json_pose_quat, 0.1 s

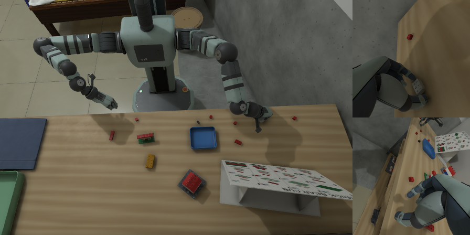R 377 -202 62, 2 5 -100, 36 93 5, 21, tips 13 16 104, 13 63 106, 5 37 62, -9 34 55. L 464 556 13, -1 6 -100, 36 -93 -6, 22, tips 12 -15 104, 13 -63 105, 6 -36 62, -8 -34 55. Base. Camera 911 158 1037, -42 -3 -91, 2 100 -4
{"right": {"position": [0.377, -0.202, 0.062], "rotation": [0.003, 0.185, 0.982, 0.024], "gripper": 0.021, "thumb": [0.013, 0.016, 0.104], "index": [0.013, 0.063, 0.106], "middle": [0.005, 0.037, 0.062], "ring": [-0.009, 0.034, 0.055]}, "left": {"position": [0.464, 0.556, 0.013], "rotation": [0.030, -0.983, -0.181, 0.000], "gripper": 0.022, "thumb": [0.012, -0.015, 0.104], "index": [0.013, -0.063, 0.105], "middle": [0.006, -0.036, 0.062], "ring": [-0.008, -0.034, 0.055]}, "base": [0.000, 0.000, 0.000]}

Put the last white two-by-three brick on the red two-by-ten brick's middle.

{"left": {"position": [0.465, 0.557, 0.013], "rotation": [0.030, -0.983, -0.181, 0.001], "gripper": 0.016, "thumb": [0.013, -0.020, 0.104], "index": [0.013, -0.059, 0.105], "middle": [0.006, -0.036, 0.061], "ring": [-0.008, -0.034, 0.054]}}
